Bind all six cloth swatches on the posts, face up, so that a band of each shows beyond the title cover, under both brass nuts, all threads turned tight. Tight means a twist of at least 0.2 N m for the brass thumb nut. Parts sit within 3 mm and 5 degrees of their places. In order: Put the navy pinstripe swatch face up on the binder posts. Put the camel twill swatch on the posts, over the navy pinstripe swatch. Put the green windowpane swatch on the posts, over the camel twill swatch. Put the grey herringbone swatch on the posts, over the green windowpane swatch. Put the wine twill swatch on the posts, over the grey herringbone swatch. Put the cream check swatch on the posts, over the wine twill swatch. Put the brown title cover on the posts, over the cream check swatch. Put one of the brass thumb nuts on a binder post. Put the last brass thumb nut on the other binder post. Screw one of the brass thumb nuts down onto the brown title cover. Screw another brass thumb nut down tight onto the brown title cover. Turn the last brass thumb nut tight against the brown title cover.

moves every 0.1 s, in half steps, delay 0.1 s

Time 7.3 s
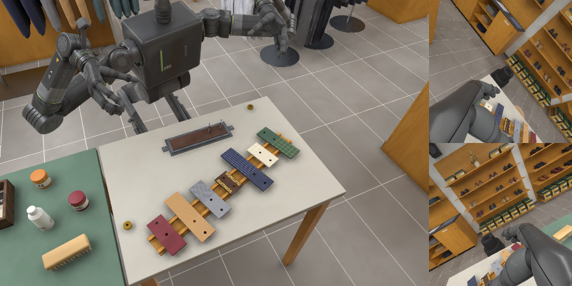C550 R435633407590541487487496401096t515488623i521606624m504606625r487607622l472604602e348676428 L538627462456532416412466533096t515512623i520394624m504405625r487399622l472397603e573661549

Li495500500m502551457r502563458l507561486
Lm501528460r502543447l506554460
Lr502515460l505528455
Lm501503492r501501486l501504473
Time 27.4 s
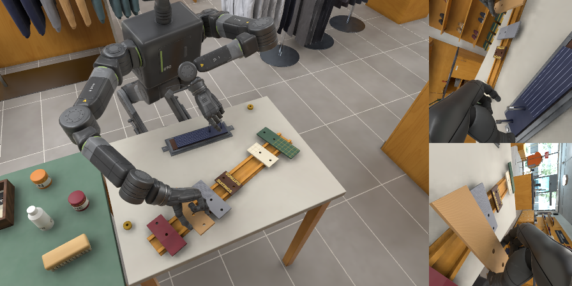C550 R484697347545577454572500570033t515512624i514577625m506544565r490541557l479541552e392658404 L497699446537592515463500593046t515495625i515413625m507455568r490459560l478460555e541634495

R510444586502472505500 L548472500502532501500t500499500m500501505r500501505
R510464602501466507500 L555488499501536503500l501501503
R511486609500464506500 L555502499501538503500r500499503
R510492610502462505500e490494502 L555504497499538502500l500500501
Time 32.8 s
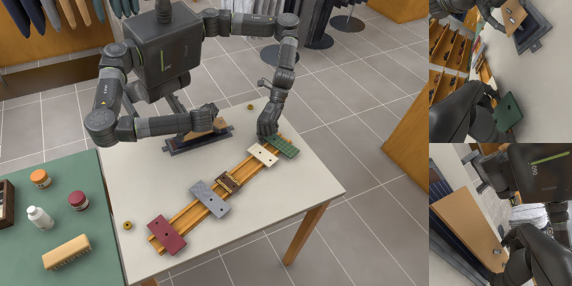C550 R495706447548584527461493592034t514512624i514577625m506545563r490543556l478542551e410665404 L550714440523594475573500568045t515494625i515412625m507456574r490460566l479461560e572657541

R500516504484500506500
R500522506487500505500e513488499
R498524504t503523496 Lt500497500i500505500
R497522501 Lt500497500i500505500
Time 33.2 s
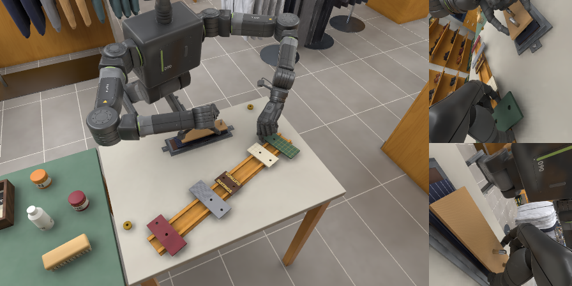C550 R496711447545587520461499592034t514512624i514577625m506545563r490543556l478542551e412664404 L550714440523594475573500568038t515491625i515418625m507456574r490460566l479461560e572658541

R498518499 Lt500497500i500505500
Lt500496500i500505500
R499502502 Lt501494499i501507499r500500499l500500499
Lt501485499i502515498m500500497r500500497l501500497
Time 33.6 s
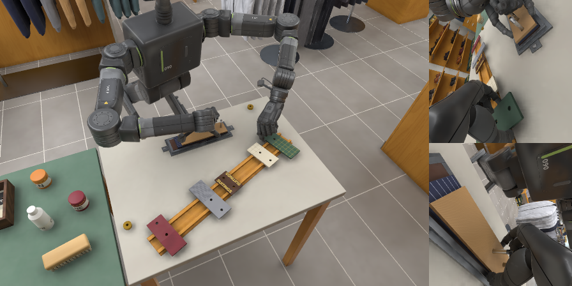C550 R496713447545587520461499592034t515512624i514577625m506545562r490543556l478542551e412665404 L550714440523594475573500568035t515489624i515422625m507456574r490460565l478461559e572657541

Lt502478497i503521496
Lm500500497r500500497
Rt501512499i502488499 Lt501476496i502523495m500500497r500500497l501500497
Rt500499500i500499500 Lt501477496m500500497
R497498501i500501500 L497494501m500500497r500500497
R497494501t500498500i500501500 L497490501m500500497r500500497l500500498e499490497
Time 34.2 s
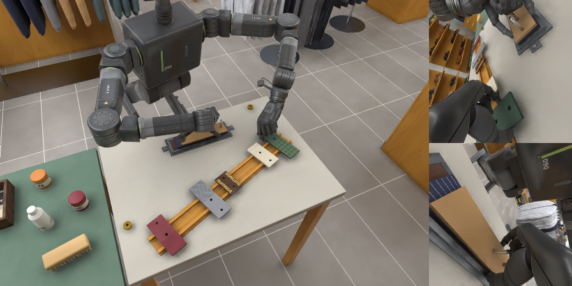C550 R496713447545587520461499592036t515510624i514578625m506545562r490543556l478542551e412665404 L550714440523594475573500568033t515487624i515422625m507456569r491460561l479461555e572657541

R497484501t500499500i500502500 L497476501
R497468501t500498500i500502500 L497460501m500500497r500499498l500499498
R497450501498500499500t500494500i500509500m500499504r500500503l500499503 L497438501
R499432502t500496500m500499506r500499504e503466499 L497412501498502499500
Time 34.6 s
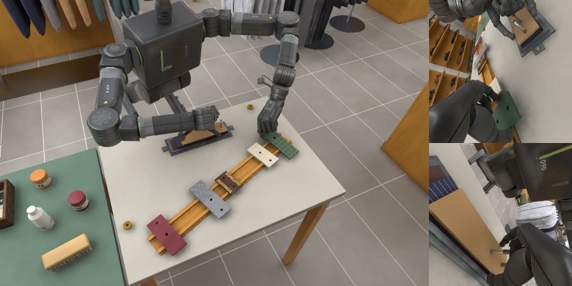C550 R495709447545587520461499592039t514509624i514581625m506545563r490543556l478542551e411663404 L549709440523594475573500568033t515487624i515422625m507456565r491460558l479460553e572654542

R499428491500506500500i501506500m500500506r500497505l501498506e496464498 L490404504498510499500m500499498r499499499l500499499
R499434471501514498500m500500506r500498505l500499504e481470499 L477412508498522499500
R498456447500524496500t500501500m500500506r500500504l500500503e470484499 L468434509497532501500
R499482430498530495500r500501503l500500502e460494498 L465456507497536501500r500499499l500499499
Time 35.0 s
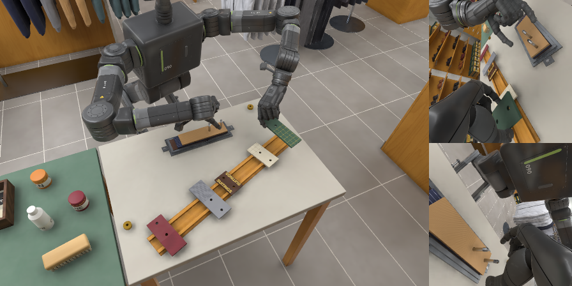C550 R496696443547587517467500594046t515505624i515588625m506544570r490540562l478540557e408656403 L547691441521594472580501561034t515487624i515422625m507455563r490459557l479459552e571649542

R500500422498536495500r500500502e455502499 L464478509497538501500
R499504419499536493500r500500502e454504501 L466488510496538500500
R500502422499536493500l500500501 L466492510496536500500
R500502422498536495500r500500501 L466494510496536500500
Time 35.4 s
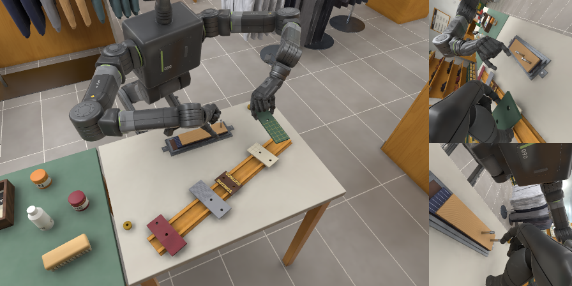C550 R496695427553585504490501600045t515506624i515588625m506544574r490541565l478540558e399657403 L539687442512593465593502538034t515487624i515422625m507455563r490458556l478458551e571651540

R500502422498536495500 L464496509497538503500
R500502422498536495500l501499501 L466496510497538503500e496508479
R501502420499536493500 L466496510497536501500
R502500423499536493500 L466494510496536500500
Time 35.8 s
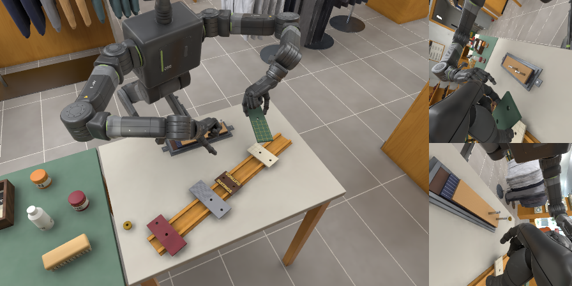C550 R496696410555583489516502599045t515506624i515588625m506544574r490541566l479539559e393658404 L532686443501592461599504512034t515487624i515422625m507455563r490458556l478458551e571652536

R500502422496538494500e481498503 L466496510496536500500
R501502425498536495500e488494502 L466496508496536500500
R502502423498536495500 L466496508497536501500
R503504421498536495500 L466496508497538501500
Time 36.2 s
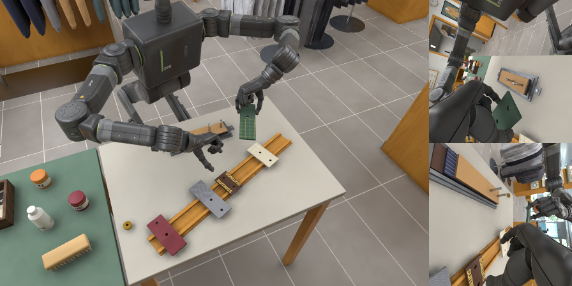C550 R497697393553581475540502591045t515506624i515588625m506544574r490541566l479539560e390658404 L525686445491591459599504486034t515487624i515422625m507455563r490458556l478458551e569654530

R504508422496536494500 L466494508497538501500
R503516421497536492500 L466496510496538500500
R502528423498532495500 L466494510496536500500e486500466
R501538429498528495500 L466496510497536501500e485498468
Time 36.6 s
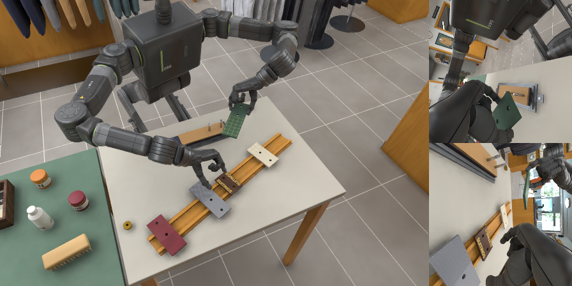C550 R497700375549578460562501578045t515506624i515588625m506544574r490541566l479539560e390660405 L517685446479590461592504460034t515487624i515422625m507455563r490458556l478458551e567656523

R504538443497520497500 L466494508497536501500e483498463
R502536460499514497500 L466498508497538501500e481504462
R503520477499508497500 L466496508496536500500e481502462
L466494510495536502500e479502461
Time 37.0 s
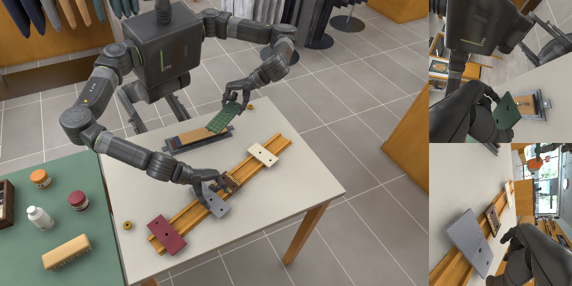C550 R497708364544577454572500569045t515506624i515588625m506544574r490541566l479539560e393664404 L510685447469589466578504438034t515487624i515422625m507455563r490458556l478458551e563656516

R499498502 L466494510495536502500e479500463
L465494507496538500500
L465496507496536500500
L465496507497536501500
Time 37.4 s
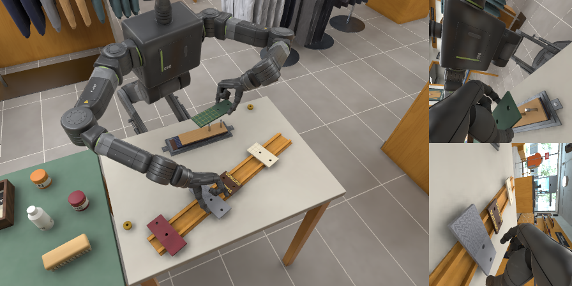C550 R497708363545576453573500569045t515506624i515588625m506544574r490541566l479539560e393664404 L503684449460587472559502420034t515487624i515422625m507455563r490458556l478458551e559656509

L471496507497534501500
L476496505497526501500
L485496505497516501500
hold
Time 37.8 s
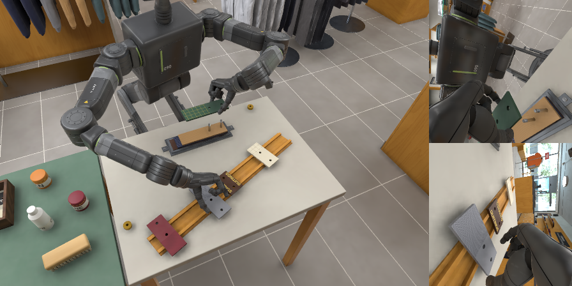C550 R497709363544576453573500569045t515506624i515588625m506544574r490541566l479539560e393664404 L497683450454587480541501409034t515487624i515422625m507455563r490458556l478458551e554656503

L500498504
hold
hold
hold
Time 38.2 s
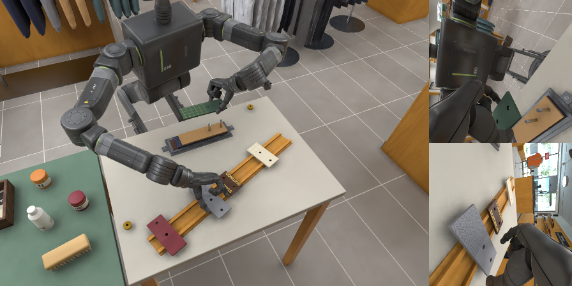C550 R497708364545576453573500569045t515506624i515588625m506544574r490541566l479539560e393664404 L496683450454587480540500408034t515487624i515422625m507455563r490458556l478458551e554656503

hold
hold
R500496504
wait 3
L504524500500502496500t500477496r500499499e497504497
L506552496500502494500e496516494
L506568492502500494500e493526491
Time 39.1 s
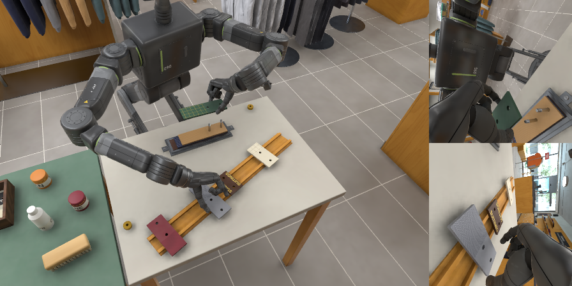C550 R497708364545576453573500569045t515506624i515588625m506544574r490541566l479539560e393664404 L497687449456587481539500408034t515487624i515422625m507455563r490458556l478458551e554657503

L506562492502500494500e493526491
R501496503 L503546497e494520493
L502530501
L501514503
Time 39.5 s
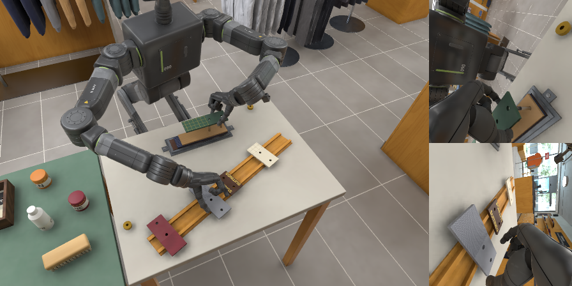C550 R498708364544576453573500569045t515506624i515588625m506544574r490541566l479539560e393664404 L498699448458589482539500408033t514487624i515422625m507455563r490457556l478458551e553662502

L500510504
L498506504
L497506503
L497506501
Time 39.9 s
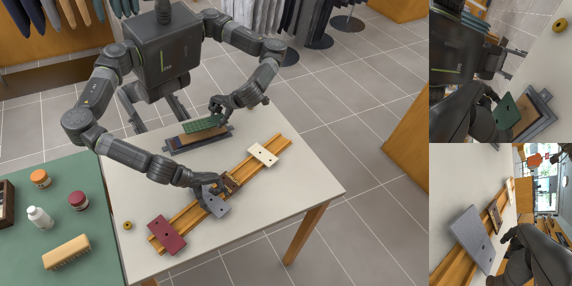C550 R498708364545576453573500569045t515506624i515588625m506544574r490541566l479539560e393664404 L498701448458589482539500408033t514487624i515422625m507455563r490457556l478458551e553663502

L499506502
hold
hold
hold
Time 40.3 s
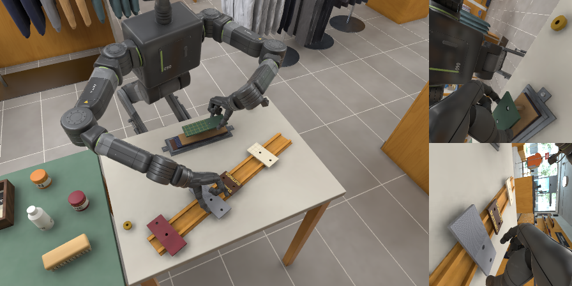C550 R498708364544576453573500569045t515506624i515588625m506544574r490541566l479539560e393664404 L497702448458589482539500408034t514487624i515422625m507455563r490457556l478458551e553664502

R501508503 L501504507490500502500
R504522502 L503510508482500506500
R504530502e512510498 L503514508486500507500
R501528503 L500514504
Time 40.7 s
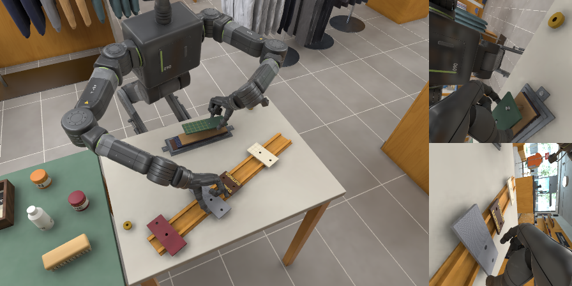C550 R498712364545576453573500569045t515506624i515588625m506544574r490541566l479539560e394665404 L498704448456586476539494408034t514487624i514422625m507455563r490457556l478458551e556666505

R499516502 L499512502
Lt503477497
hold
hold
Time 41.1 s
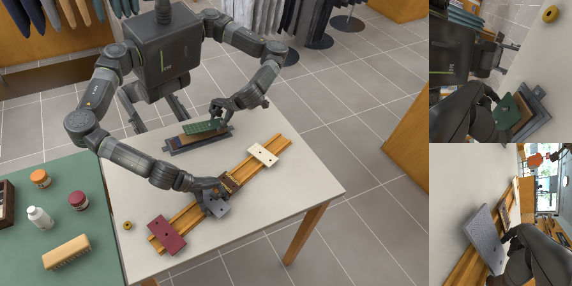C550 R498715363545576453573500569045t515506624i515588625m506544574r490541566l479539560e394666404 L497706448455586475539494408034t514488624i514423625m507455563r490457556l478458551e556667505

hold
Rt501505500i500495500 L499508502509500495500
L498520499516500492500
Ri500495500 L498526499e482502480
